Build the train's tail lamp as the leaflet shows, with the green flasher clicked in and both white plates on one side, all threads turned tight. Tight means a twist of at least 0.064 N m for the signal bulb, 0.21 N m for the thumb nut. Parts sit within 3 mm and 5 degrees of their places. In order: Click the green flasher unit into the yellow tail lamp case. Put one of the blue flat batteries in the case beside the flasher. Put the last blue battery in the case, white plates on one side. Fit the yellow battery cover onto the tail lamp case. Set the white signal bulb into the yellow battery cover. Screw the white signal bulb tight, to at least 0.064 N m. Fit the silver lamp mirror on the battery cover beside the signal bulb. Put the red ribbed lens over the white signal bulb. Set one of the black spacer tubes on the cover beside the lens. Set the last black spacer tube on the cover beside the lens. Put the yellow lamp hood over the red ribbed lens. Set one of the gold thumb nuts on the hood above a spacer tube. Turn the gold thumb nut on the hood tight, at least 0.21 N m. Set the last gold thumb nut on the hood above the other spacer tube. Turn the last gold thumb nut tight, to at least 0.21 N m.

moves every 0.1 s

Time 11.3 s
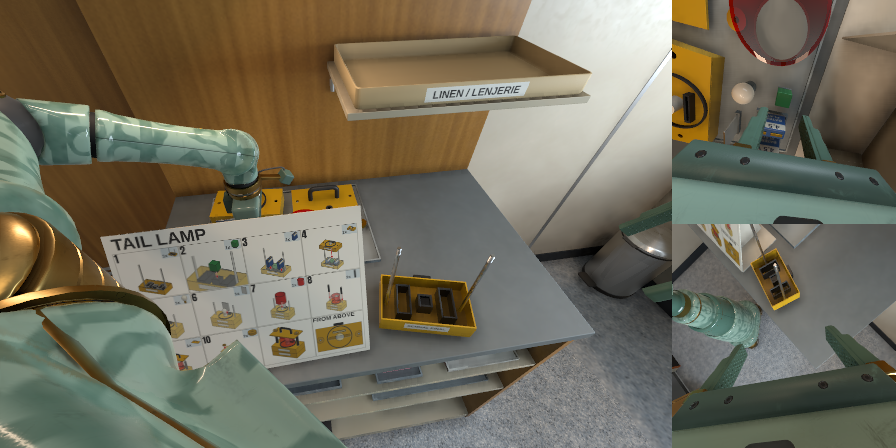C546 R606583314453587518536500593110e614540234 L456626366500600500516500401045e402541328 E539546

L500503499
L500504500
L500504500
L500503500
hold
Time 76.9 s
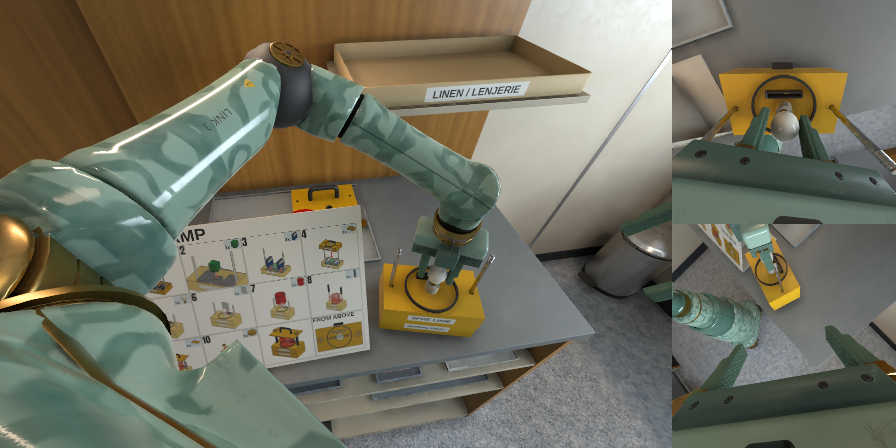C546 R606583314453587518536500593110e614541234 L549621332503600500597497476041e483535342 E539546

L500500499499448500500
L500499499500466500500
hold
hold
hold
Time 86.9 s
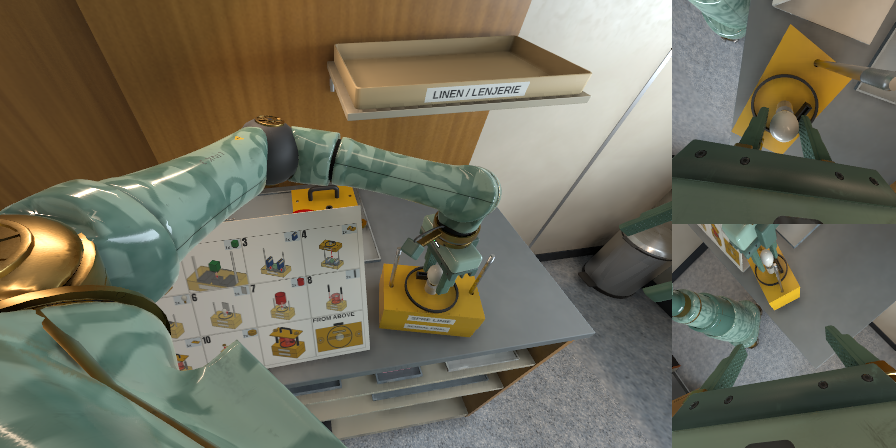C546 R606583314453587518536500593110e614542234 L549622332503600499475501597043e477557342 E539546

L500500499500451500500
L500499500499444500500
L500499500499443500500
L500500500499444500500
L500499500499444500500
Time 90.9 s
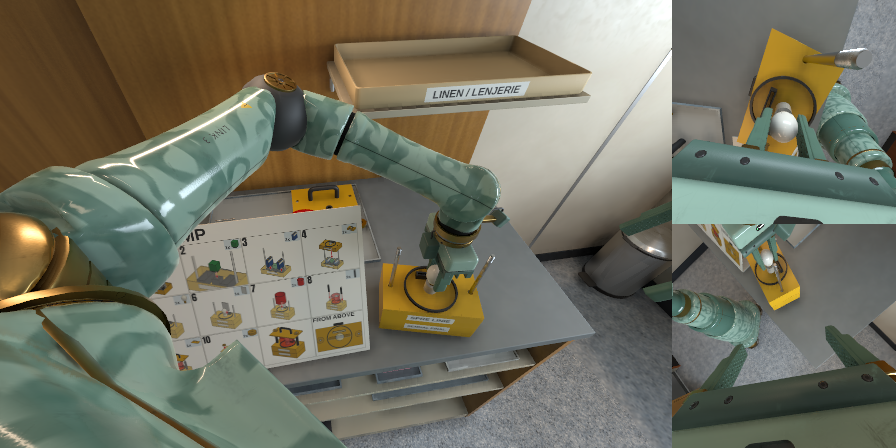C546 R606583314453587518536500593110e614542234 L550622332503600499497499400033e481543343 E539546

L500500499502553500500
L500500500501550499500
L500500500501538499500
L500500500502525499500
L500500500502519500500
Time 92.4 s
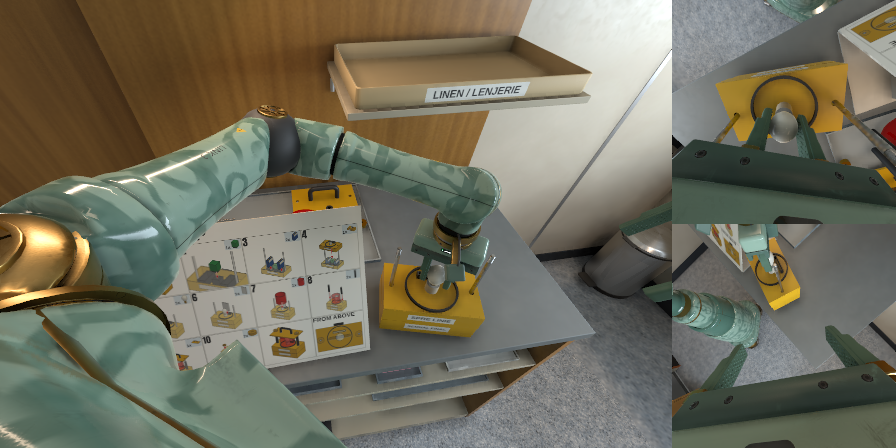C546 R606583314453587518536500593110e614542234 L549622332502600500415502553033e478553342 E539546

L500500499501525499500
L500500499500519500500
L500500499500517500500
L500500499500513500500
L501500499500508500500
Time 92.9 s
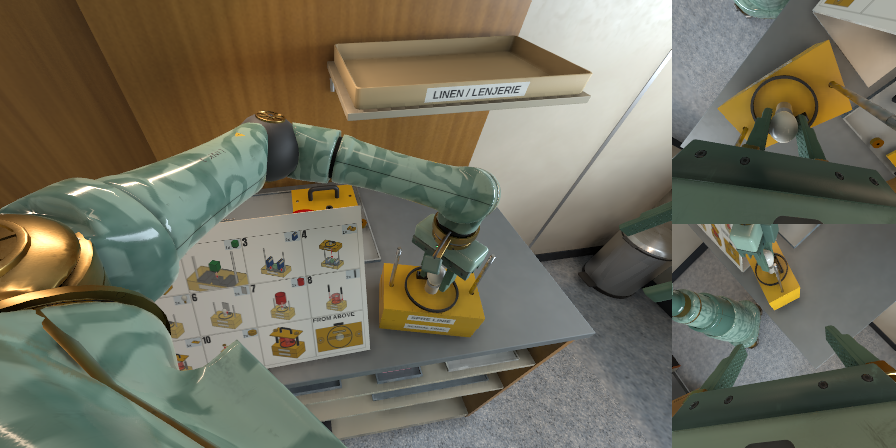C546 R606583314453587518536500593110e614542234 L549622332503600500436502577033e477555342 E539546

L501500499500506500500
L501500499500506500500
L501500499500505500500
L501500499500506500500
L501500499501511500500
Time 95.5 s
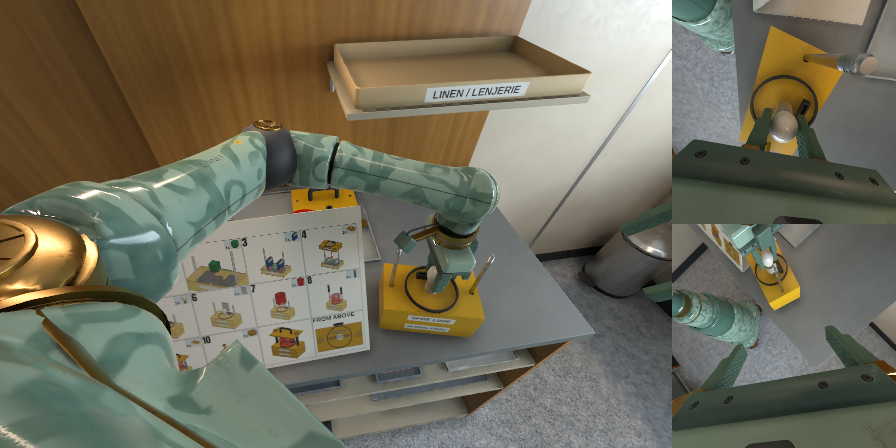C546 R606583314453587518536500593110e614542234 L549623332503600500496500600033e476558342 E539546

hold
hold
L500499499500500500515
hold
hold
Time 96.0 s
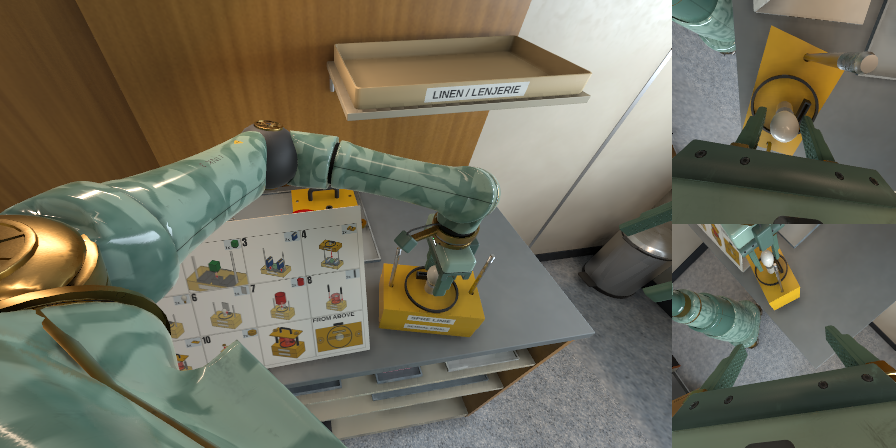C546 R606583314453587518536500593110e614542234 L549622332503600500496501600048e476558342 E539546

hold
L499498500
L499488500
L499475500
L498465501501499499500
L495462504501496498500
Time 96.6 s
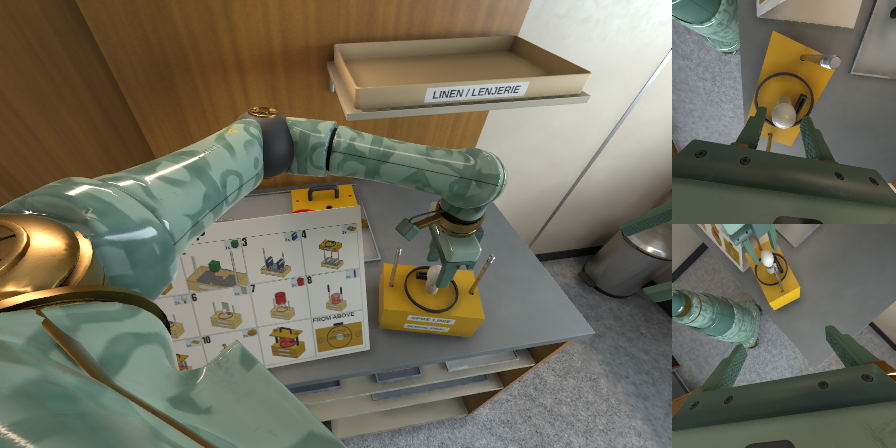C546 R606583314453587518536500593110e614542234 L548613332503600500495500600048e475553343 E539546

L487465510503490496500
L480470517504483494518
L473475523506477491500
L469479527507474489500
L467482529507472489500
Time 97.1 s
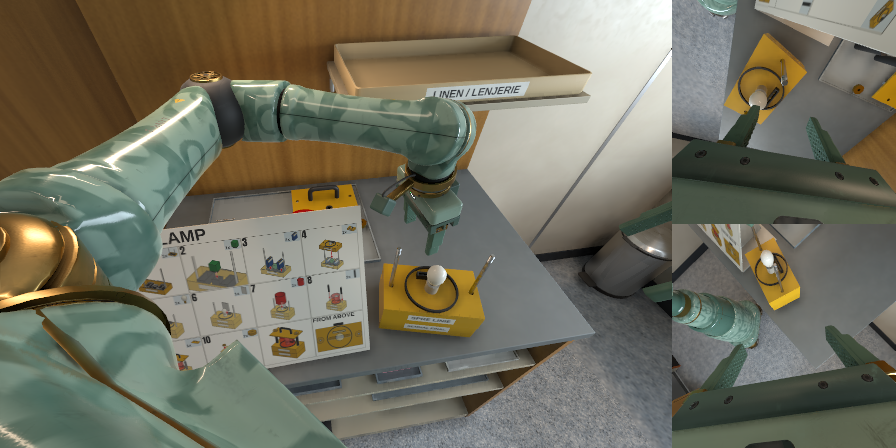C546 R606583314453587518536500593110e614542234 L537598342515598512462494593066e457544347 E539546

L467485530507472489500
L466486530507472489500
L464487530507472489500
L460489530507472490500
L456493529506472490500
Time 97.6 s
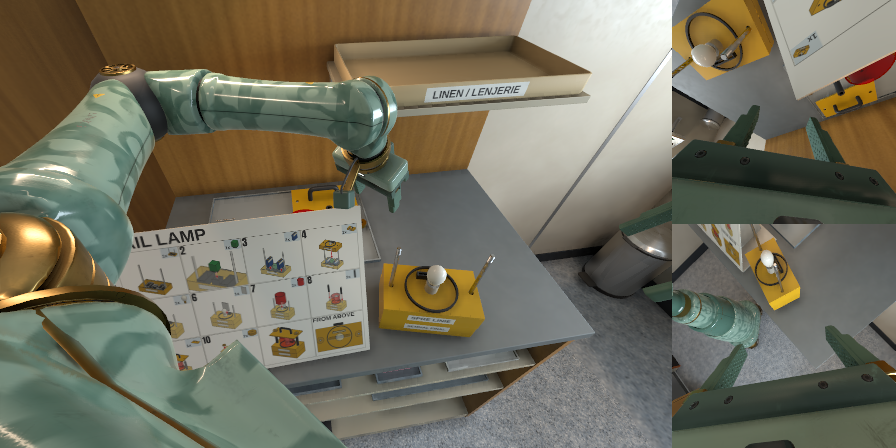C546 R606583314453587518536500593110e614542234 L518591359523591535420497560066e433542345 E539546

L453499525503476492500
L451505520499480495500
L450511516496483498500
L449514515493486500500
L449516513491488501500
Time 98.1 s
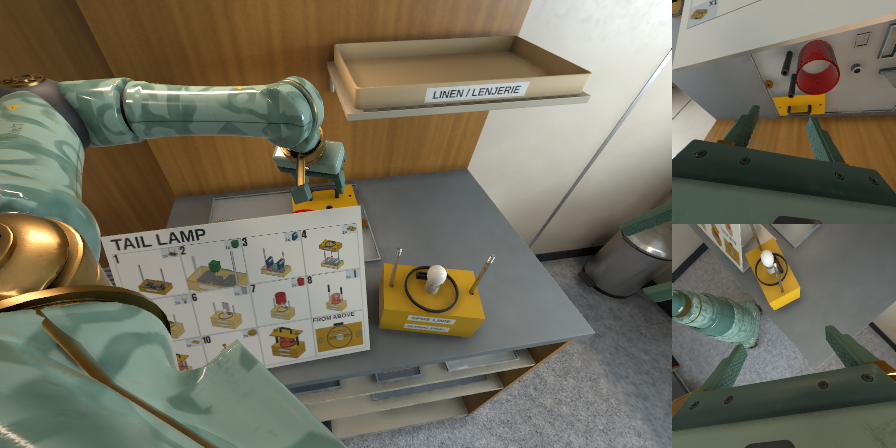C546 R606583314453587518536500593110e614542234 L492594370517590540404506527066e412542335 E539546

L450517512491489501500
L450518512490490502500
L450518512490490502500
L451519511490490502500
L451519511490491502500
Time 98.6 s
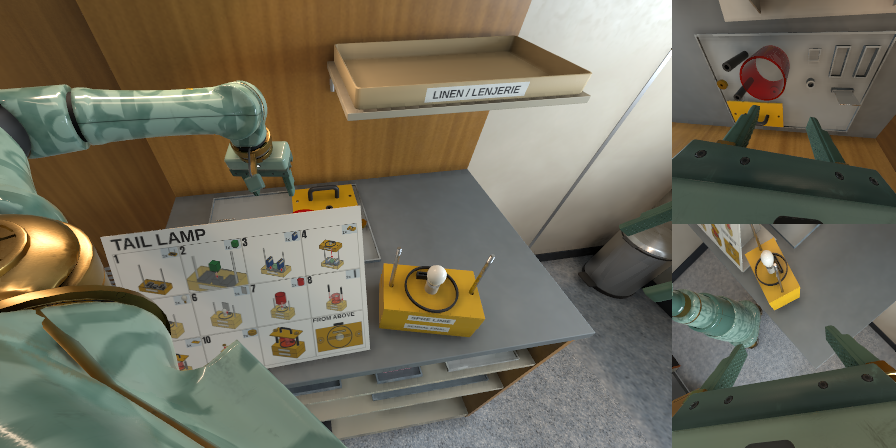C546 R606583314453587518536500593110e614542234 L465604377508597525400506507066e400540326 E539546

L450520511489491502500
L451520510489491502500
L453522510490491503500
L455524510491491503500
L461527509493493502500
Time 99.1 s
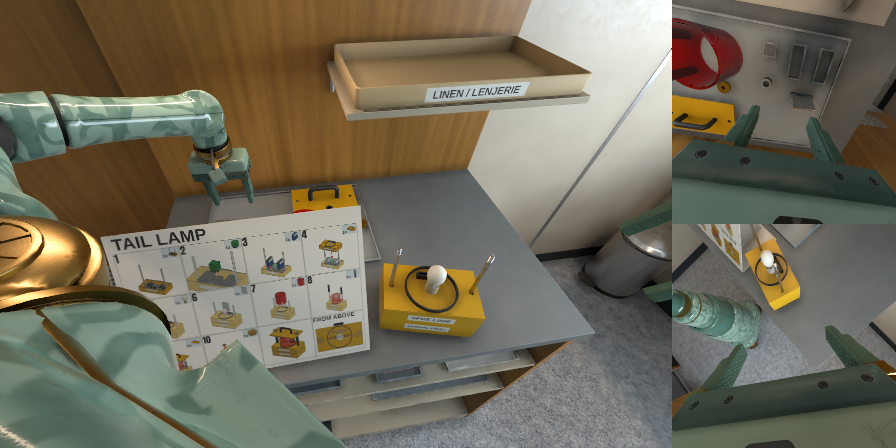C546 R606583314453587518536500593110e614542234 L440616383501600506401502489066e397540324 E539546

L470529506494495501500
L482527503496497501500
L492522501
L498513500
L499505500
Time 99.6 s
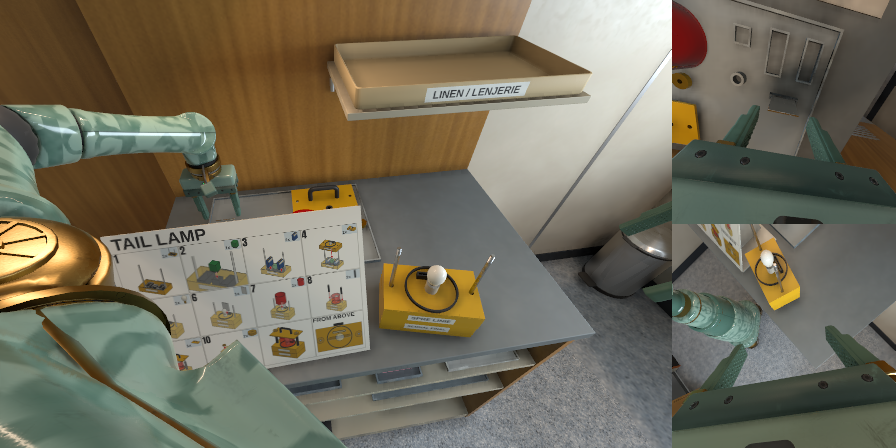C546 R606583314453587518536500593110e614542234 L431629385500600500401500484066e400543326 E539546

hold
hold
hold
L500508500501499500500
L500517500
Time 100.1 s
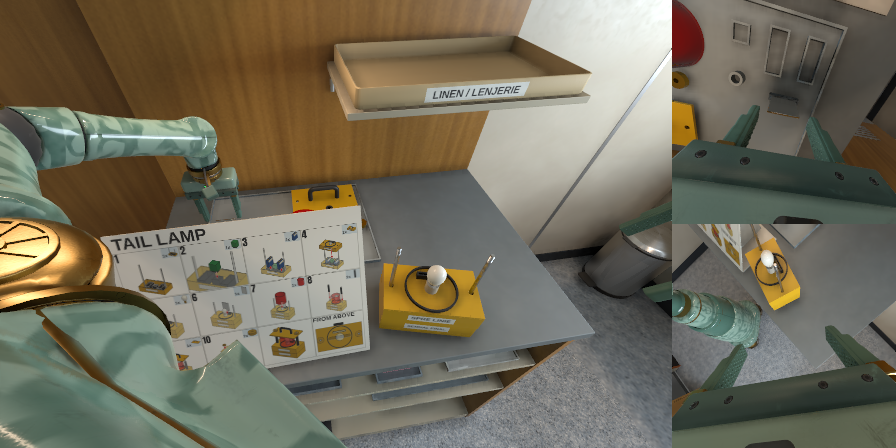C546 R606583314453587518536500593110e614542234 L431630385500600501401500484066e401544327 E539546

L500522500
L499520501501500500500
L500514500
L499508499
L500504499
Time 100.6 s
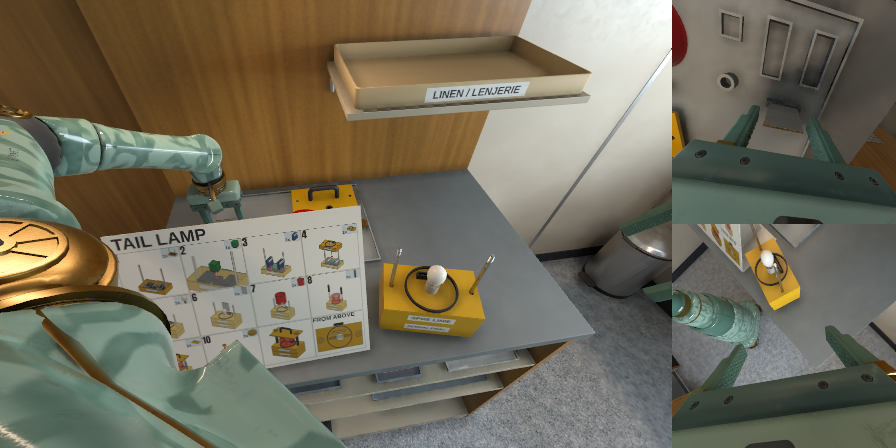C546 R606583314453587518536500593110e614542234 L431640385500600501401500484066e403547329 E539546

hold
hold
L500499500500500500477
hold
hold
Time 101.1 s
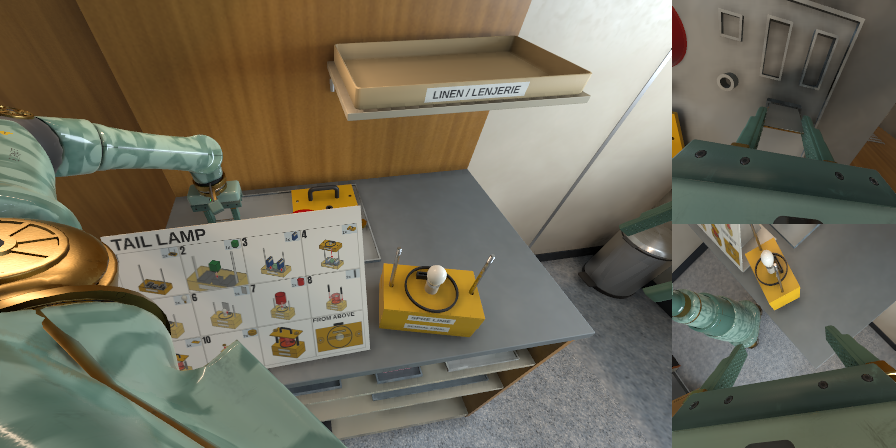C546 R606583314453587518536500593110e614542234 L431640385500600501401500484048e404547329 E539546

hold
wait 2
L500488499
L501476499
L508467496501501500500
L518464493502501500500
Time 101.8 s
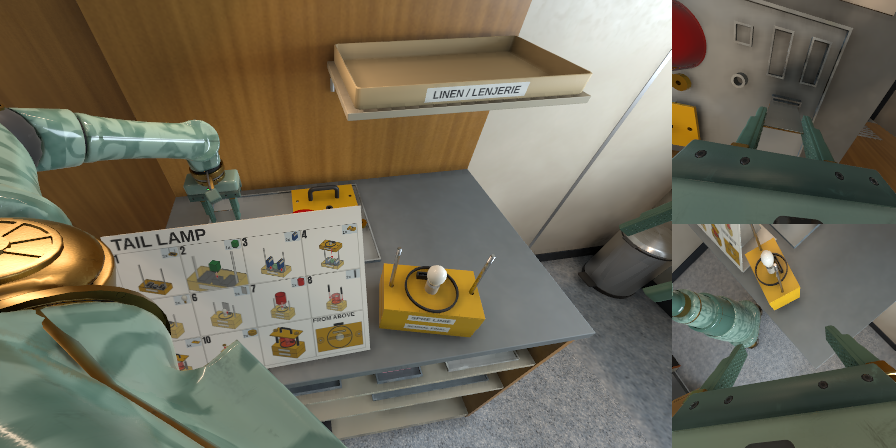C546 R606583314453587518536500593110e614542234 L433629384500600503401501484048e401544327 E539546

L530465490504502500500
L539467488505503500500
L545470486506504500500
L547473485507504501500
L548476485507504501500
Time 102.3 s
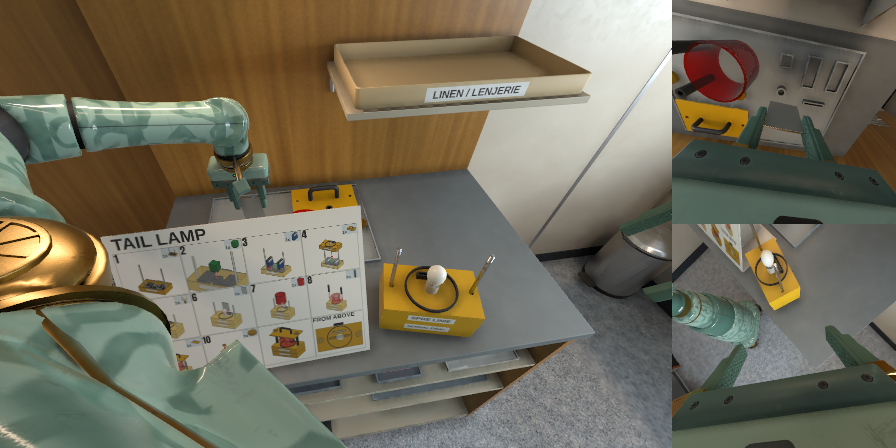C546 R606583314453587518536500593110e614542234 L455613377499599515400501490048e399541326 E539546

L549477484507503500500
L550477484507503500500
L550478485508504500500
L550479485508504501500e529503521
L551479485507504501500
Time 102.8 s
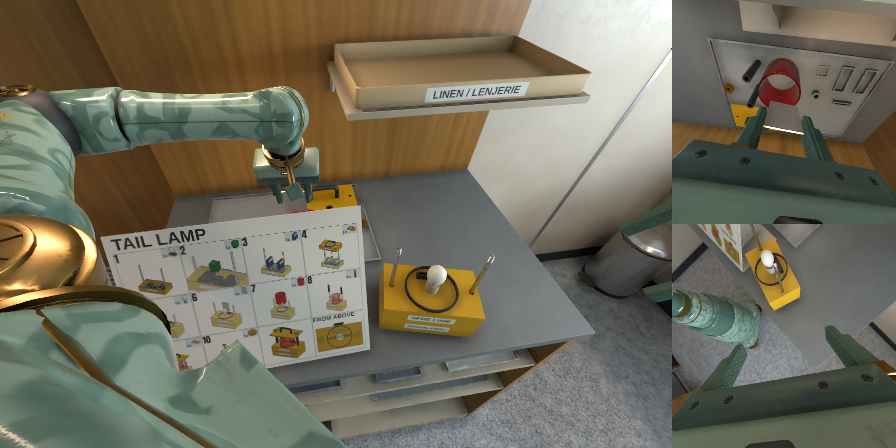C546 R606583314453587518536500593110e614541234 L482601369500596529400501497048e410543334 E539546

L551479485507504501500
L551481486506504501500
L552482487504504501500
L552483488502505501500
L553486488498505501500
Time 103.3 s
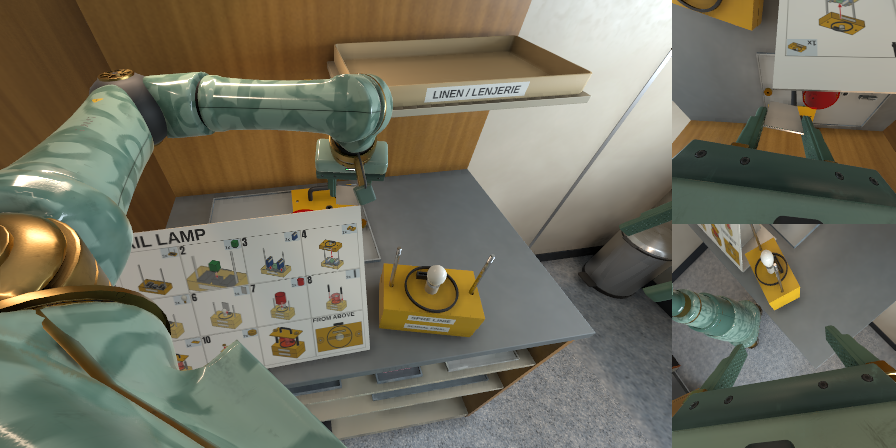C546 R606583314453587518536500593110e614541234 L510591362500594535400498505048e435543345 E539546

L554489486493505501500
L553494481490504501500
L551499475488502500500
L548505469486501500500
L545510466486501500500
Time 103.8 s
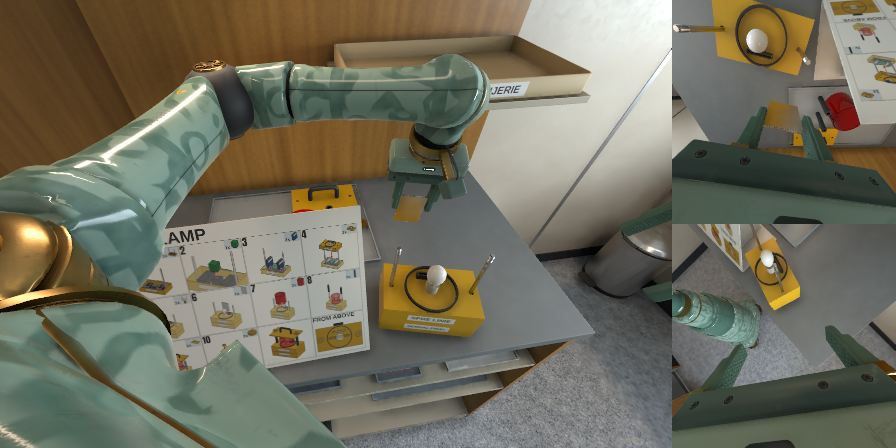C546 R606583314453587518536500593110e614541234 L538591349500599514401498511048e463541347 E539546

L539516468487500499500
L531522473489500499500
L520528482493500499500
L510533490496500499500
L503534496
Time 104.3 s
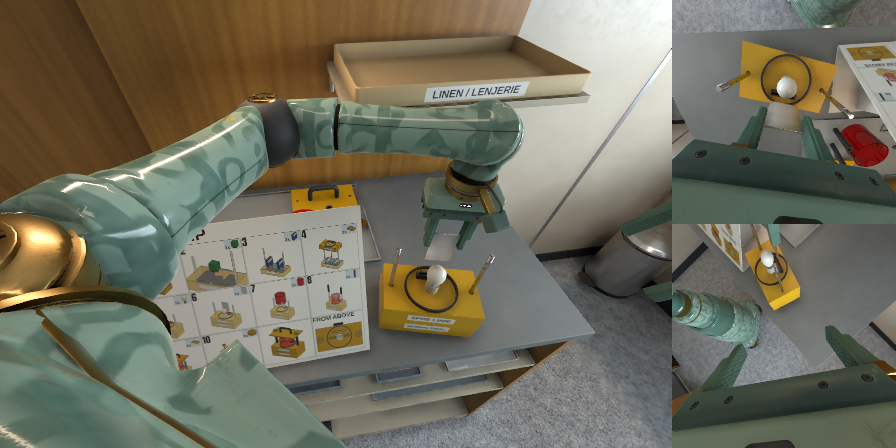C546 R606583314453587518536500593110e614541234 L550605339500600500401500511048e478550343 E539546

L500531499
L499521499
L499510500
L499503500
hold
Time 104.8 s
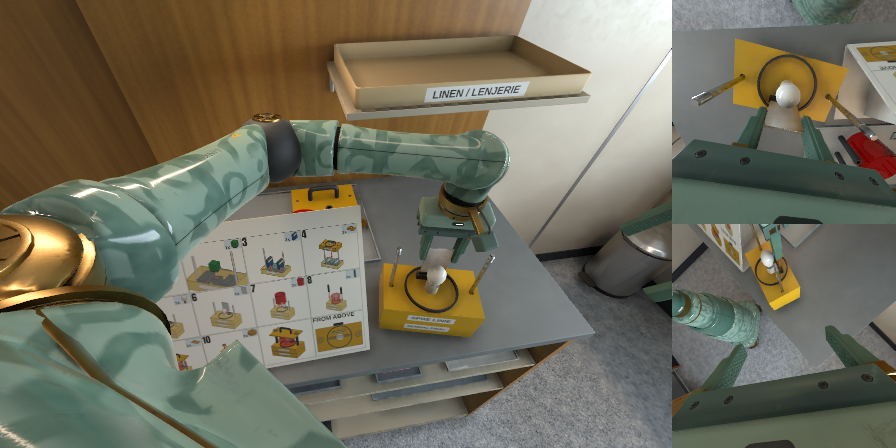C546 R606583314453587518536500593110e614541234 L550613339500600500401500511048e477556342 E539546

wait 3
L500500500
L500502500501500500500
L500504500
L500504499
L500504500
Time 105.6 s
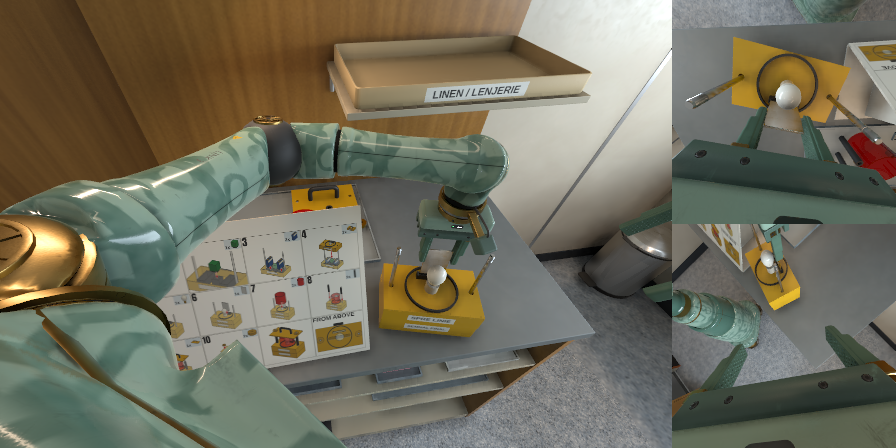C546 R606583314453587518536500593110e614541234 L550614339500600501401500511048e478557342 E539546

L500504500
L499504500
L499504499
L500505499
L500505499
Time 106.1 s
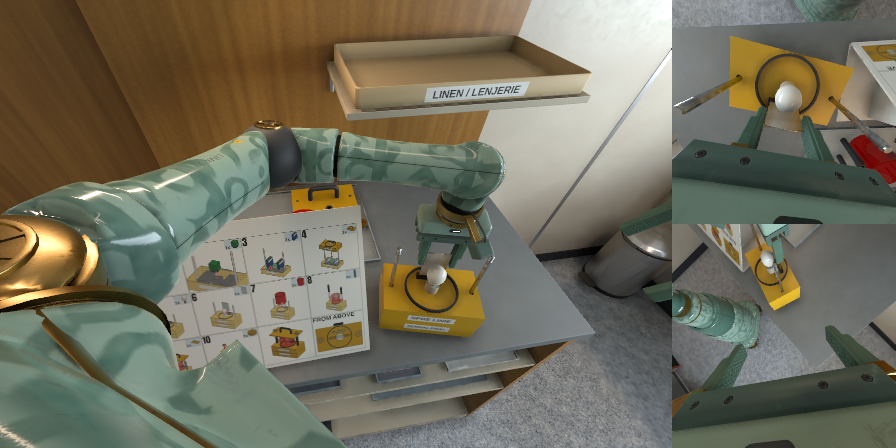C546 R606583314453587518536500593110e614541234 L550617339500600501401500511048e478558341 E539546

L500505500
L499504500
L500503499500500500512
hold
hold
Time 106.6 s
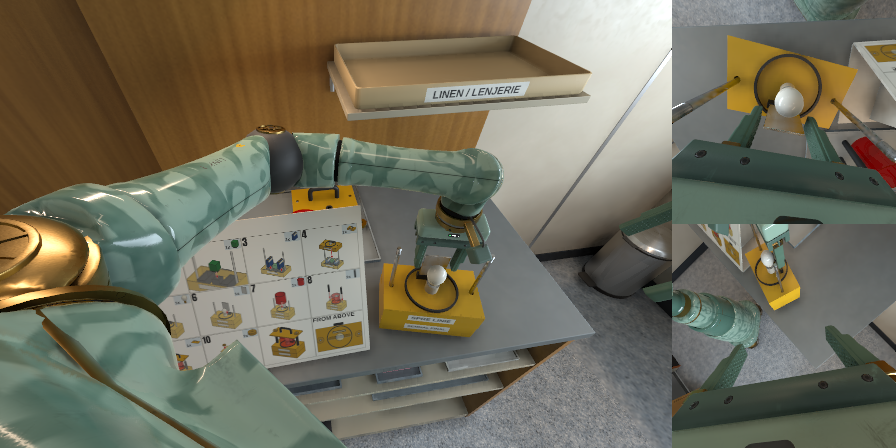C546 R606583314453587518536500593110e614541234 L550619339500600501401500511060e478559341 E539546

hold
L499499500
hold
hold
hold
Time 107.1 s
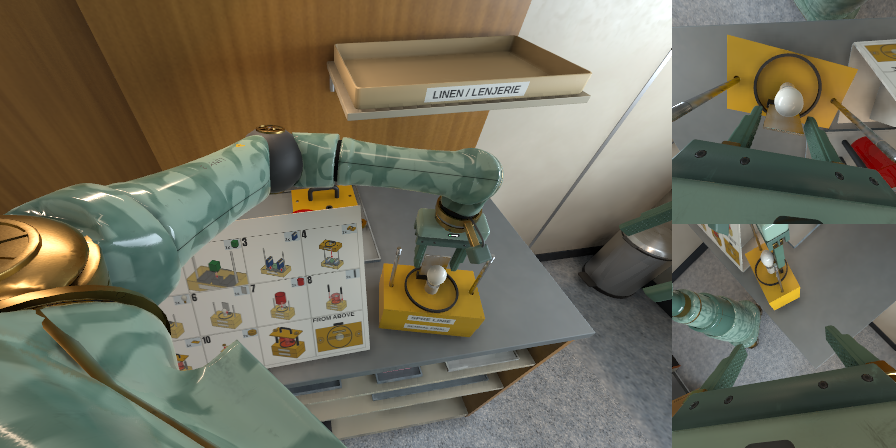C546 R606583314453587518536500593110e614541234 L550619339500600501401500511060e478559341 E539546

hold
hold
hold
L500486500
L499472500500499500500
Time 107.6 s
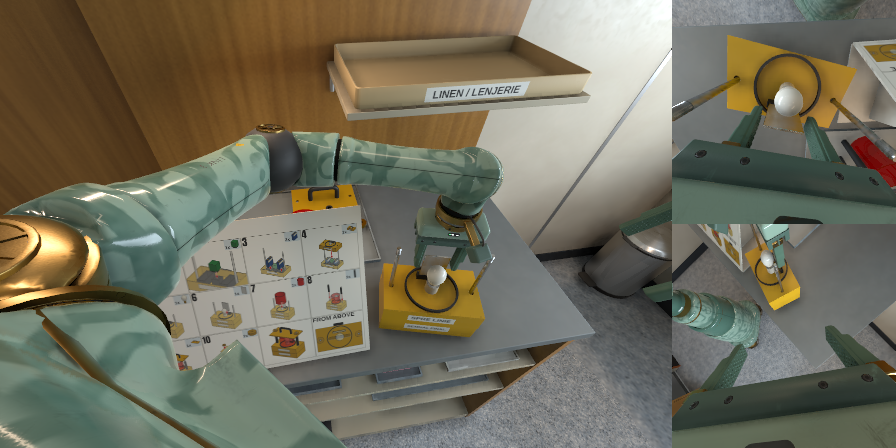C546 R606583314453587518536500593110e614542234 L550619339500600501401500511060e478558341 E539546

L496461502500496500500
L491456505500492500540
L481456508498484501540
L471461509497477501530
L462466508497471501500
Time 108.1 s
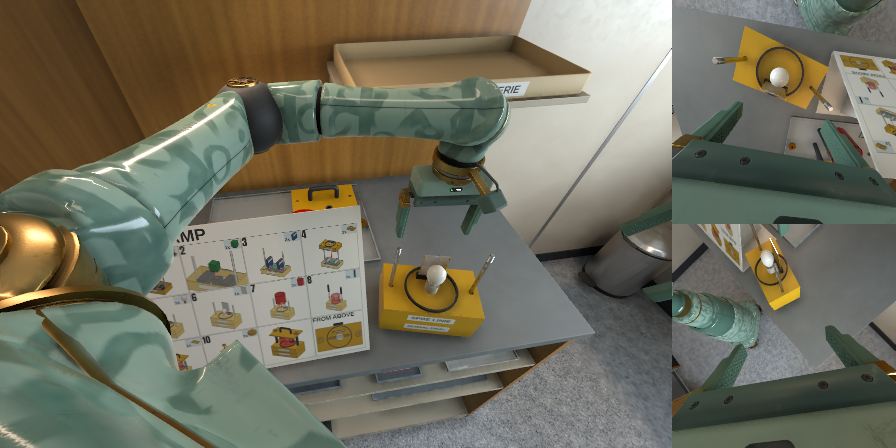C546 R606583314453587518536500593110e613542234 L543596342500600499401500489110e470544346 E539546

L457471506496468501500
L454476507496467501500
L452479510496466500500
L450481514497467500500
L448484517497468500500
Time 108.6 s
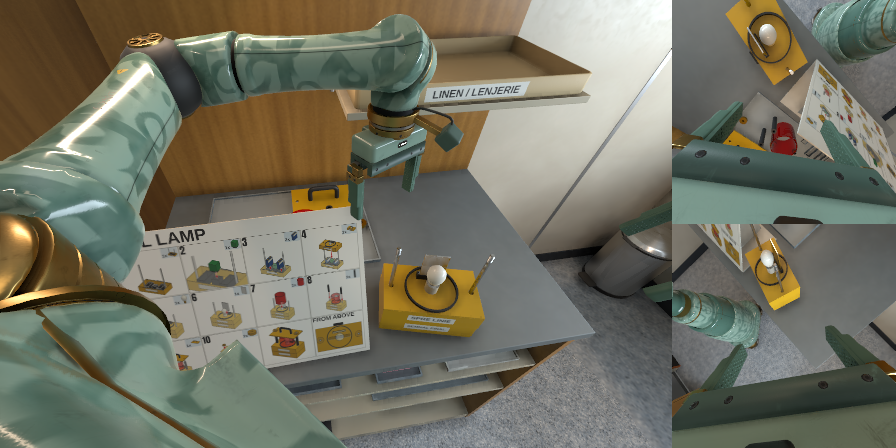C546 R606583314453587518536500593110e614542234 L519583347503600494424498435110e445534347 E539546

L448487520497468500500
L450491522497468501500
L456497527497469502500
L463504531498471502500
L471516532499473503500
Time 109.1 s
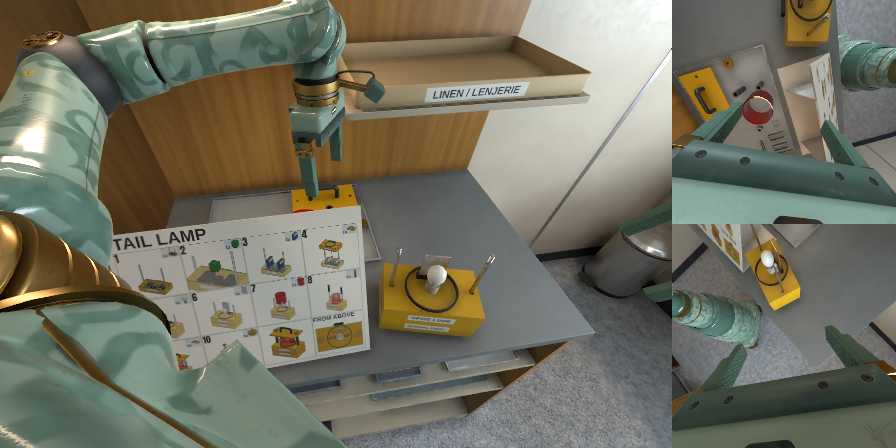C546 R606583314453587518536500593110e614542234 L495580361507599492472494404110e423533341 E539546

L477526530500474504500
L481538525501474505500
L484546521503474504500
L487551517504476504500
L488553514504478504500
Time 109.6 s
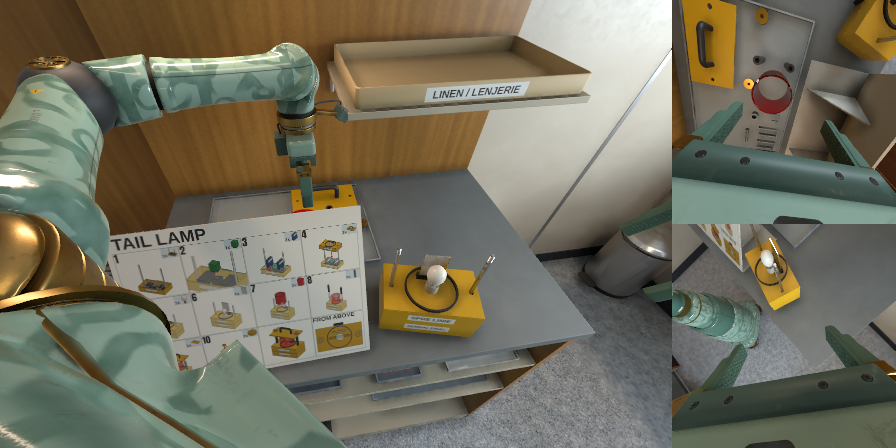C546 R606583314453587518536500593110e614541234 L485600374503600496519495402110e421539340 E539546

L491551510504482503500e505511502
L494547507503486502500
L497537504502492501500
L498528501501496500500
L499516500
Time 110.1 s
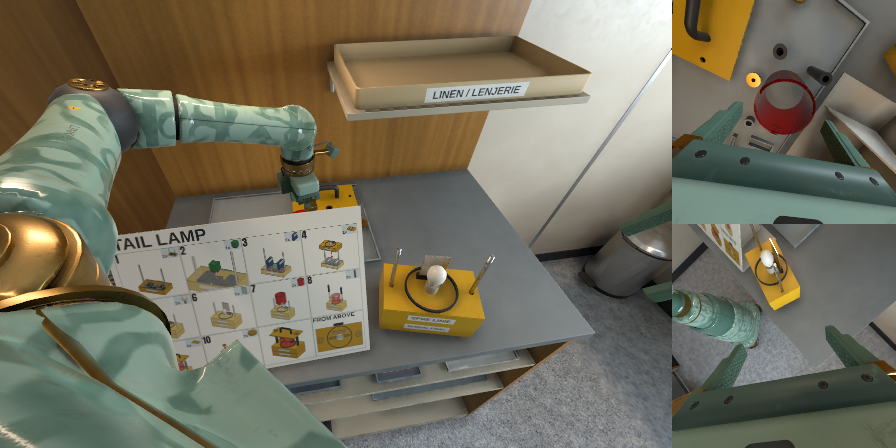C546 R606583314453587518536500593110e614542234 L482622377500600499541499409110e424545341 E539546

L500507499
hold
hold
hold
L500501499
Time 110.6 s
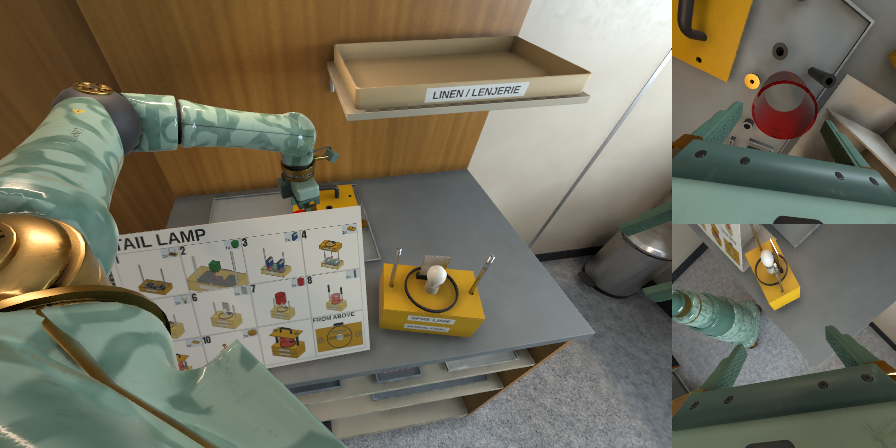C546 R606583314453587518536500593110e614542234 L482625377500600500541500409110e424546341 E539546

L500503499
L500504499
L500504499501500500500
L500504499
L500504499
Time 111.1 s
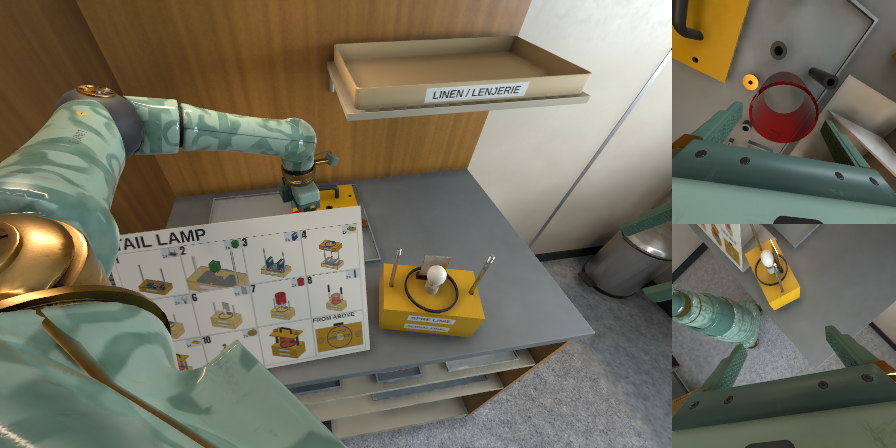C546 R606583314453587518536500593110e614542234 L482627377500600501541500409110e424547341 E539546

L500505500
L500505500
L500503499
L500501499
hold
hold
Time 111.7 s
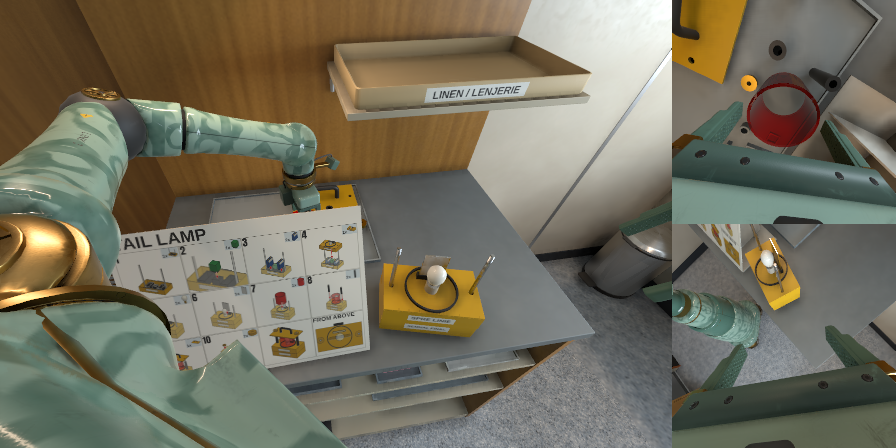C546 R606583314453587518536500593110e614542234 L482629377500600501541500409110e425547342 E539546

L500509500
L500518499
L499521499
L500520500
L500515500
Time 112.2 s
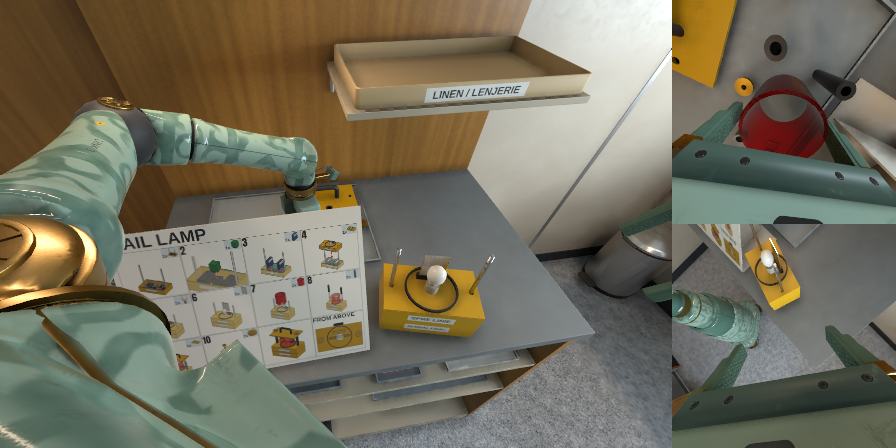C546 R606583314453587518536500593110e614542234 L482636377500600500541500409110e427551342 E539546

L500509499
L500504499
hold
hold
L499499500500500499481
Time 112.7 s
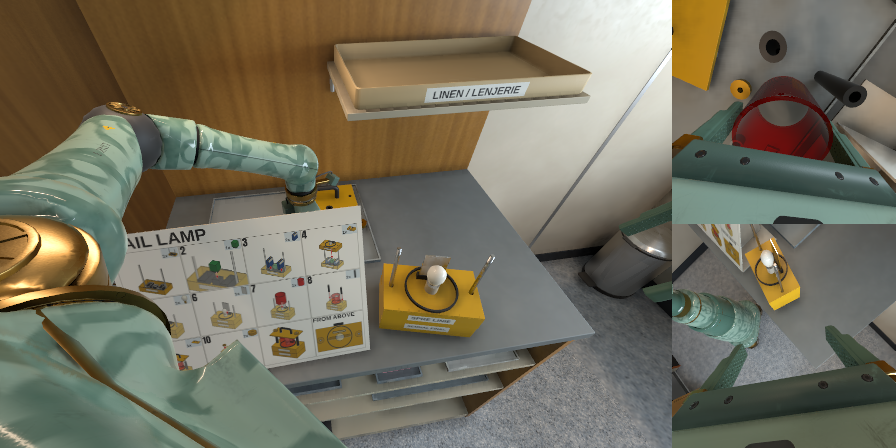C546 R606583314453587518536500593110e614542234 L482640377500600500541500409110e428552342 E539546

hold
L500500499500500500500
hold
hold
hold
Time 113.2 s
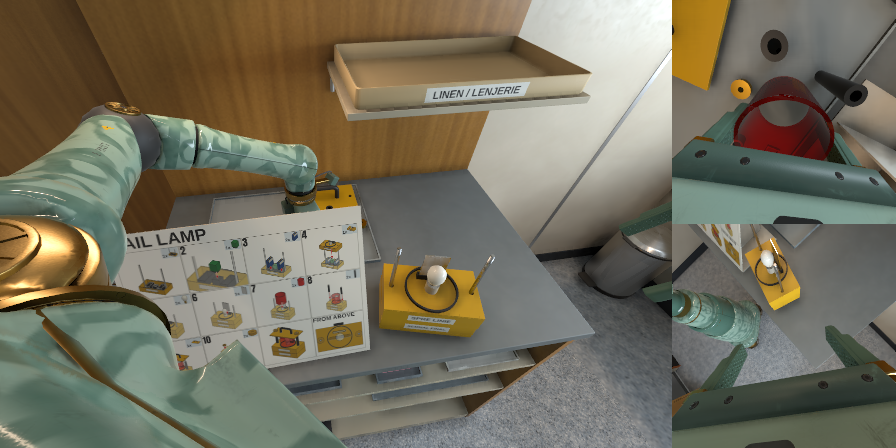C546 R606583314453587518536500593110e614542234 L482640377500600501541500409095e428552342 E539546

L500487499
L500472499501499501500
L500458497503498502500
L501450495505496503500
L504447493506495503500
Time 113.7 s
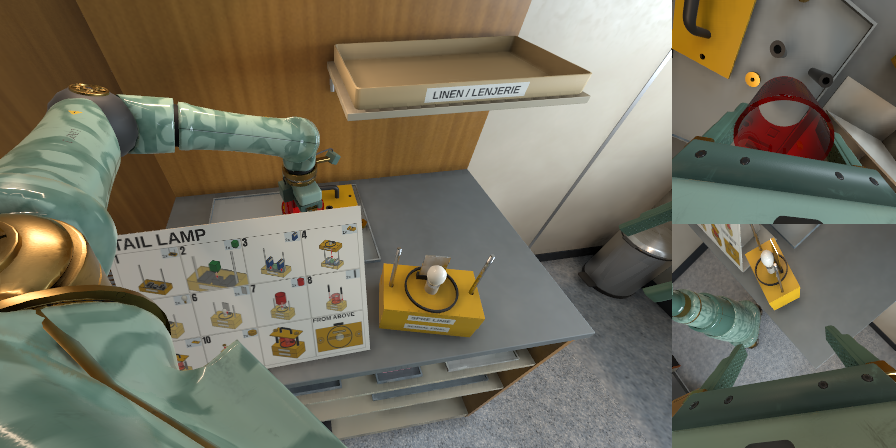C546 R606583314453587518536500593110e614542234 L483621376498600506545507411095e423546341 E539546

L509447492506494502500e494478499
L514448491507493501500
L519449490507492501500
L523450490507492500500
L525452490508492499500
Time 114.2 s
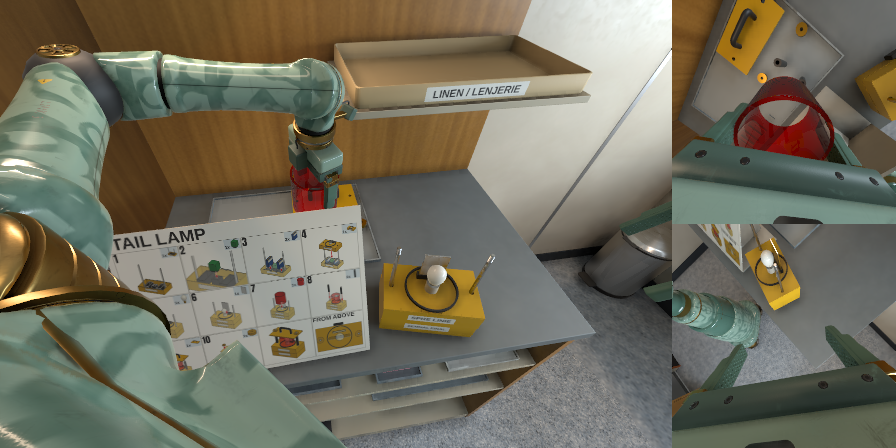C546 R606583314453587518536500593110e614541234 L490597371495598517555517418095e424535342 E539546

L528454489508492499500
L531456488508492499500
L535459488507493499500
L539464489506494498500
L542473490504494498500
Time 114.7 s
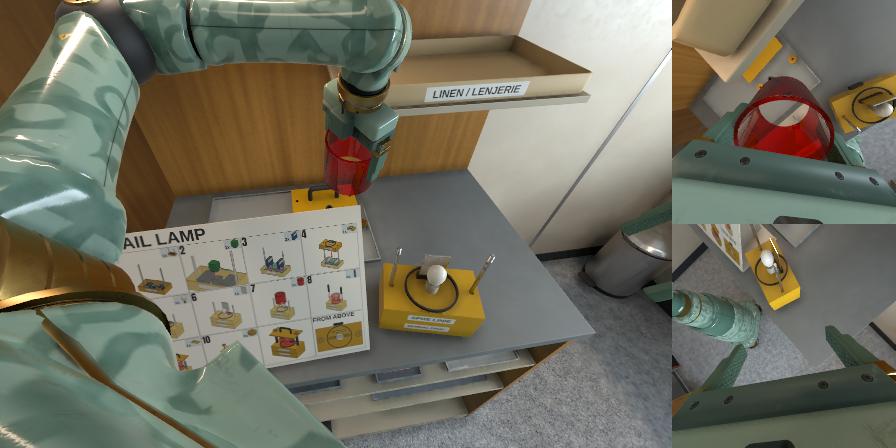C546 R606583314453587518536500593110e614541234 L510573364495595531567526430095e439523345 E539546

L543481488501495498500
L543493482497495497500
L541504475494495497500
L537515469491495497500
L535522465489495497500
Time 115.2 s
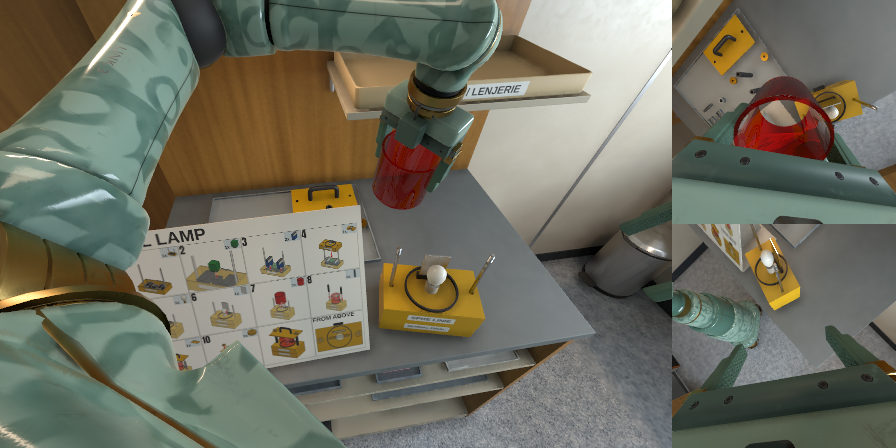C546 R606583314453587518536500593110e614541234 L532574352496598520574517435095e460518345 E539546

L533527464489495497500
L531530464490495497500
L528534466490495496500
L524537470491496497500
L517539479494497498500
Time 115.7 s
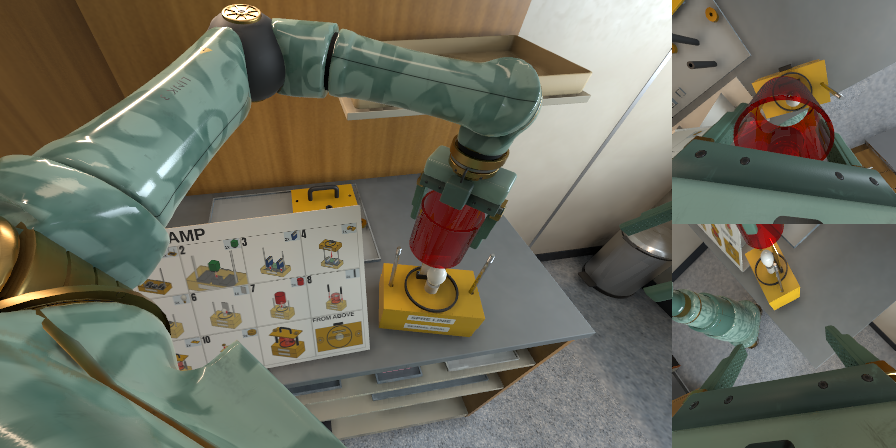C546 R606583314453587518536500593110e614541234 L547592334499600502580503441095e476527344 E539546

L510539487497498498500
L503539494
L499537498499500499500
L498533500
L499527500
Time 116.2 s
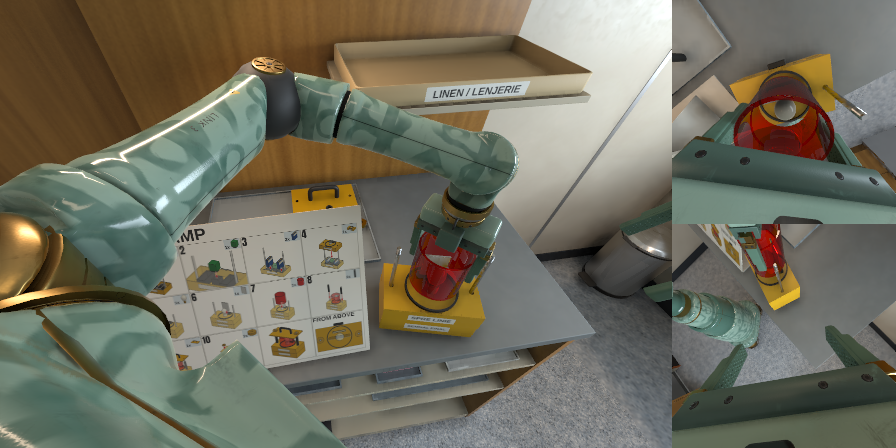C546 R606583314453587518536500593110e614541234 L549610332500600500581500442095e479539343 E539546

L500517500
L500508499
L499502499
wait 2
L500499500
hold
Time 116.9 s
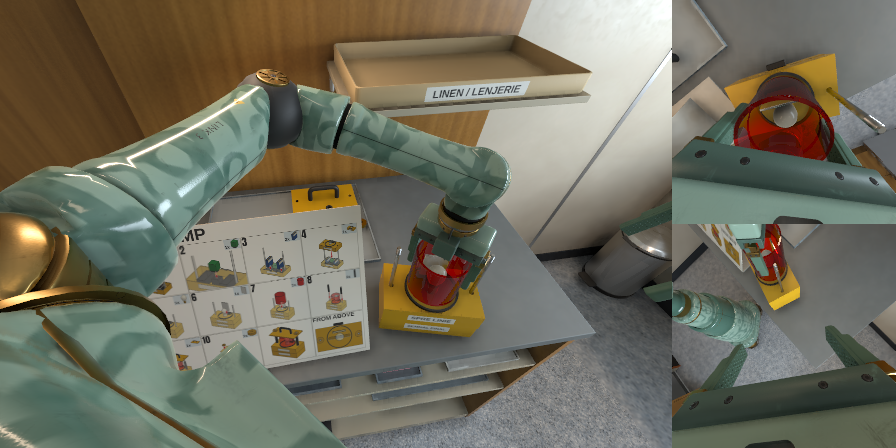C546 R606583314453587518536500593110e614541234 L549615332500600500581500442095e479543343 E539546

hold
hold
L500500499
L501502499
L501503499
L500503499
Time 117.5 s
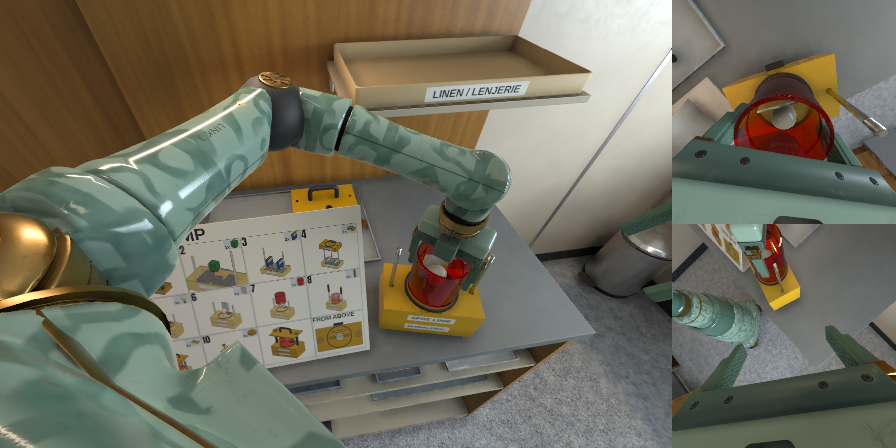C546 R606583314453587518536500593110e614541234 L549616332500600500581500442095e480543343 E539546

L500504500
L500504500
L500504500
L499504499
L499503499
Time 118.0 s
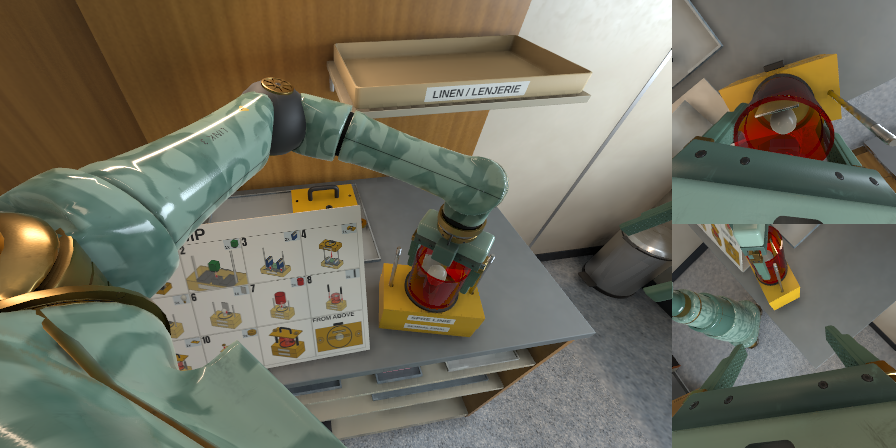C546 R606583314453587518536500593110e614541234 L550619332501600500581500442095e480545343 E539546

hold
hold
L500499500
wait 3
L499500499500500500513
hold
hold
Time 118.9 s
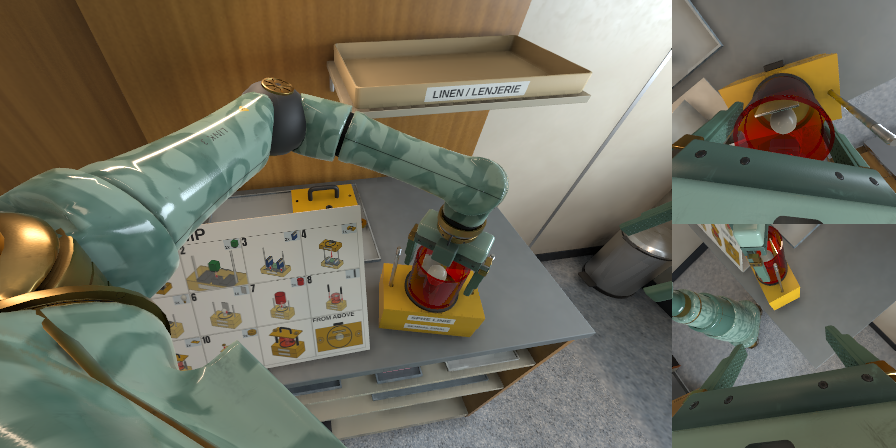C546 R606583314453587518536500593110e614541234 L549619332500600500581500442108e480545343 E539546

L500499500
hold
L500490500
L499478500
L499466499
L499458499
